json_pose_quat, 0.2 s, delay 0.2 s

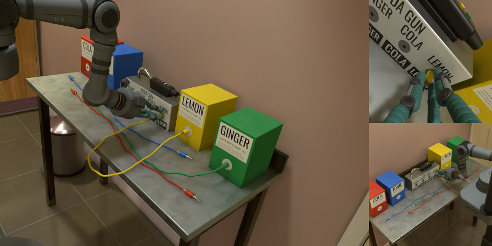R 613 -116 68, 89 -1 -46, 46 1 89, 19. Camera -81 -893 605, 65 59 -47, 72 -68 15
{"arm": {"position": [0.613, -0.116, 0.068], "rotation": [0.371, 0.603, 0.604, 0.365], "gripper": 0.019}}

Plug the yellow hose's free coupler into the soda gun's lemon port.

{"arm": {"gripper": 0.034}}
